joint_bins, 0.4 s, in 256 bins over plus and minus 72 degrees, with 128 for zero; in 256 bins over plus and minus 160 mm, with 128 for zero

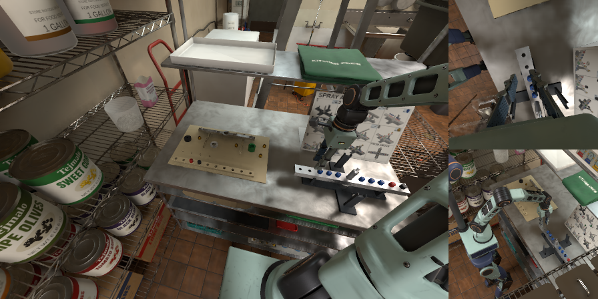R joints 50 29 45 108 -26 53 -83, 473 -114 158, 0 -1 -100, 100 0 0, 34. Torso joints 423. Base. Camera -4 154 678, 65 16 -75, 24 -97 0

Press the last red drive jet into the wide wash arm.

109 126 128 135 128 123 150 62 128 128 128 128
